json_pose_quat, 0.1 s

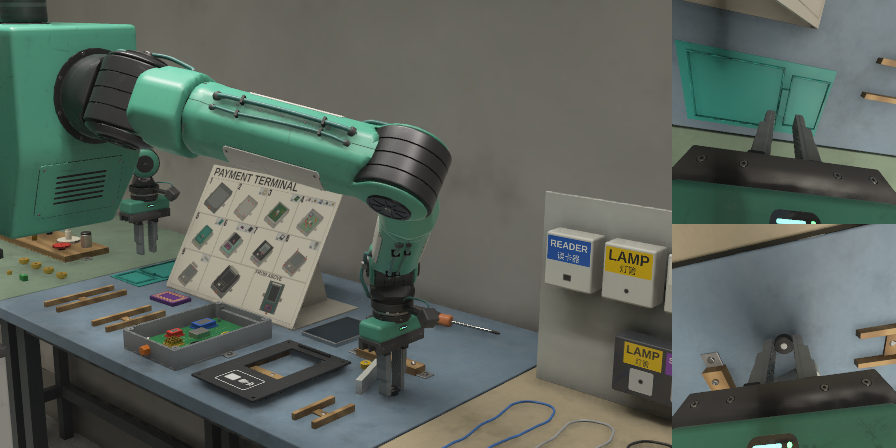R 441 -410 17, 0 0 -100, -100 1 0, 22. L 561 455 68, 0 1 -100, -100 0 0, 23. Base. Camera -654 -1344 638, 70 68 -23, 70 -72 0
{"right": {"position": [0.441, -0.410, 0.017], "rotation": [0.000, 0.705, -0.709, 0.002], "gripper": 0.022}, "left": {"position": [0.561, 0.455, 0.068], "rotation": [0.002, -0.706, 0.709, 0.005], "gripper": 0.023}, "base": [0.000, 0.000, 0.000]}

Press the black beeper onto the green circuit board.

{"right": {"position": [0.441, -0.407, 0.043], "gripper": 0.000}}
